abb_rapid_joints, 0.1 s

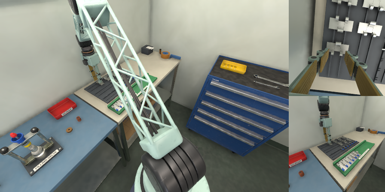R joints 21 52 79 0 49 -112, 887 -339 68, -1 0 -100, -100 -2 1, 55. Torso joints 153. Camera 27 143 726, 42 -58 -70, -81 -58 0
MoveAbsJ [21.4,52.4,78.9,-0.5,49.3,-112.2], vmax, fine, tool0;
g_MoveTo 54.5;
Set_torso [153.0];

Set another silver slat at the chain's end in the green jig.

MoveAbsJ [21.6,52.2,79.4,-0.1,48.5,-112.4], vmax, fine, tool0;
